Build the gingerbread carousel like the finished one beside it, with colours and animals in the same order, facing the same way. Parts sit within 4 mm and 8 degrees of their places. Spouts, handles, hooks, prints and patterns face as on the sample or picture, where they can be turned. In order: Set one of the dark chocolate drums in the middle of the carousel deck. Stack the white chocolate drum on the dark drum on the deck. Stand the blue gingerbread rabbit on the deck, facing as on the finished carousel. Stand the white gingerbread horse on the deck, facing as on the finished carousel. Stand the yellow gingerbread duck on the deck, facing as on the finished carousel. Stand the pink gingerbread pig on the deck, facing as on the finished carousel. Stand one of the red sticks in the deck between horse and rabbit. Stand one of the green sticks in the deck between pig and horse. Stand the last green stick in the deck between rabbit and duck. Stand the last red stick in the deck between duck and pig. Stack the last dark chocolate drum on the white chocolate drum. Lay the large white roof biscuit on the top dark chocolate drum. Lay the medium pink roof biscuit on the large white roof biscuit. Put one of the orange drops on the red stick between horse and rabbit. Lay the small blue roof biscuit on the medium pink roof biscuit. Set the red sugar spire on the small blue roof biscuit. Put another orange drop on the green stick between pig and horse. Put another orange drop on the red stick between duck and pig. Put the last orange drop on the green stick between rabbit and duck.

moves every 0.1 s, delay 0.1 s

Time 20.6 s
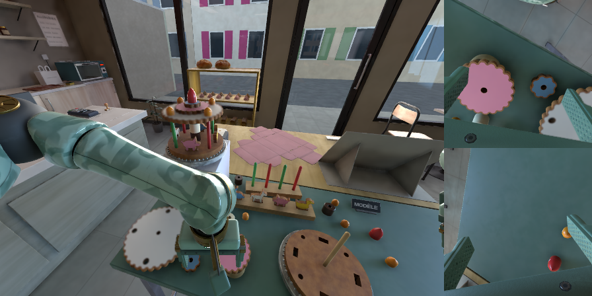C532 R639592293542589481411537474110e637535235 L495607294500600501400500501110e428526301 E500532

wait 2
R500499499
hold
R499500498501500501500e501502496
R499500497501500502500e501500494
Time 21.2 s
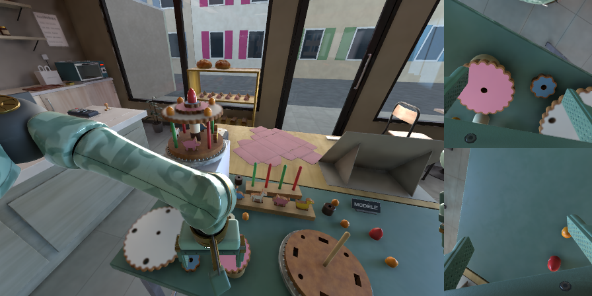C532 R639592293542589481411537474110e637535235 L495607294500600501400500501110e428526301 E500532

R499501496500500502500e500497496
R498501496500500503500e500497496
R497501496501499504500e501498491
R498502494502499504500e501499490
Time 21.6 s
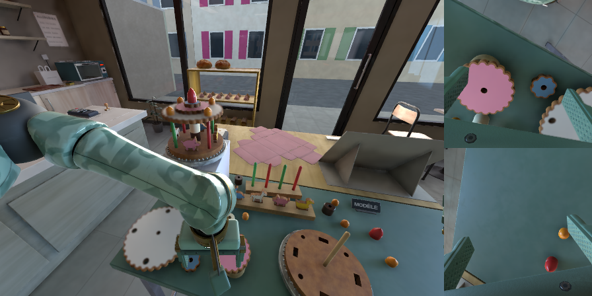C532 R638593292539590482409534475110e637535232 L495607294500600501400500501110e428526301 E500532

R497503494502500504500e501500490
R496504494501500505500e501500490
R495505494501500506500e501500489
R494505494502500506500e501500488
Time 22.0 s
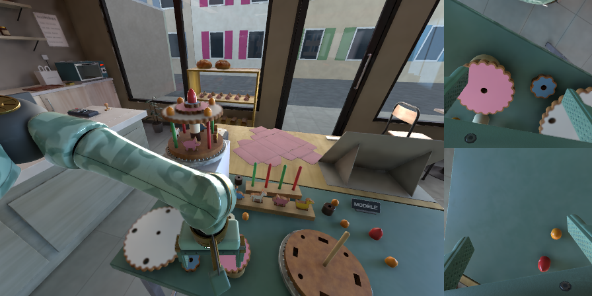C532 R637594289533593484407528475110e637535228 L495607294500600501400500501110e428527301 E500532

R494506494503499506500e501502487
R493507495503499507500e501505488
R491508495502499508500e501505489
R490508496502499508500e501507490
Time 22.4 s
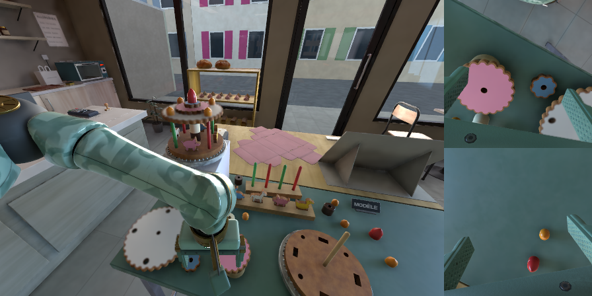C532 R634597287524597489405520475110e637536223 L495607294500600501400500501110e428527301 E500532

R490508497503499507500e501508490
R489508498503499507500e501507491
R489507499503498507500e500505494
R489507500503498507500e500506494
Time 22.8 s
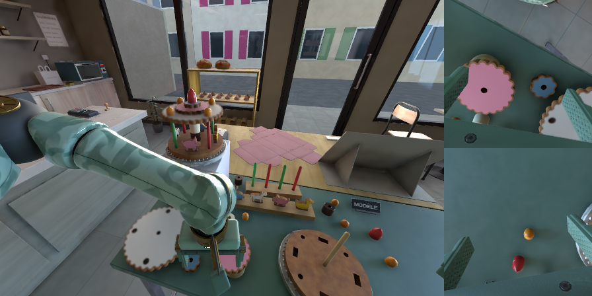C532 R630602286513599493404511474110e638539219 L495607294500600501400500501110e428527301 E500532

R489506500503499506500e500507495
R490504500502499505500e500506497
R491504500502499504500e500505498
R493503501502499503500e500504498
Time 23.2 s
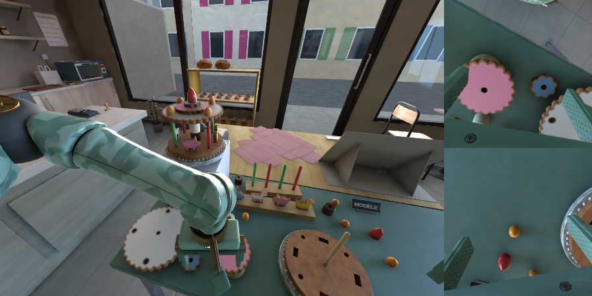C532 R625604286504600498404503473110e638541217 L495607294500600501400500501110e428526301 E500532

R495502501501499503500e501503497
Re500502500
hold
R500500500500500500500
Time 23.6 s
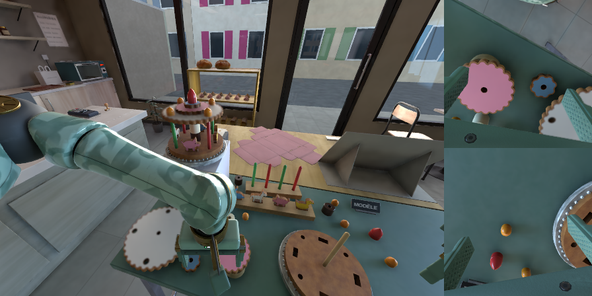C532 R623605287500600500404500471110e638543217 L495607294500600501400500501110e428527301 E500532

R500499500
hold
E500502
E500514
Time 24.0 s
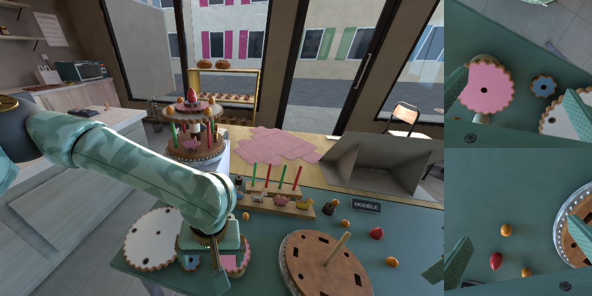C532 R623605286500600500404500471110e638542216 L495606294500600501400500501110e428526301 E500532

E500532
E500541
E500533
hold
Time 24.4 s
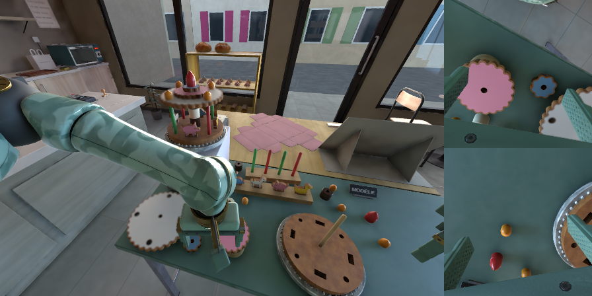C538 R623603287500600500404500471110e638540217 L495604294500600501400500501110e428524301 E500537

hold
hold
hold
hold
hold
